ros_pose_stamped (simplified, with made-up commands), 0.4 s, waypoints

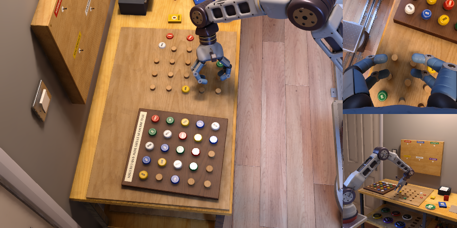R 844 -130 73, -16 48 -86, 95 32 0, 46, tips 18 -31 131, 18 31 131, -18 31 131, -18 -31 130. Base. Camera 821 720 1370, 11 -47 -88, -99 -11 -6
pose: {position: {x: 0.8444, y: -0.1295, z: 0.0726}, orientation: {x: -0.565, y: -0.783, z: -0.150, w: 0.212}}
gripper: {position: 0.0460}
thumb: {thumb_x: 0.0184, thumb_y: -0.0310, thumb_z: 0.1308}
index: {index_x: 0.0184, index_y: 0.0310, index_z: 0.1306}
middle: {middle_x: -0.0184, middle_y: 0.0308, middle_z: 0.1306}
ring: {ring_x: -0.0184, ring_y: -0.0307, ring_z: 0.1304}
base: {forward: 0.0000, left: 0.0000, turn_left: 0.000}

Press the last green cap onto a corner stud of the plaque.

pose: {position: {x: 0.8133, y: -0.2196, z: 0.0575}, orientation: {x: -0.453, y: -0.852, z: -0.121, w: 0.232}}
gripper: {position: 0.0462}
thumb: {thumb_x: 0.0184, thumb_y: -0.0304, thumb_z: 0.1313}
index: {index_x: 0.0184, index_y: 0.0312, index_z: 0.1306}
middle: {middle_x: -0.0184, middle_y: 0.0313, middle_z: 0.1307}
ring: {ring_x: -0.0184, ring_y: -0.0309, ring_z: 0.1307}
base: {forward: 0.0000, left: -0.0001, turn_left: -0.001}
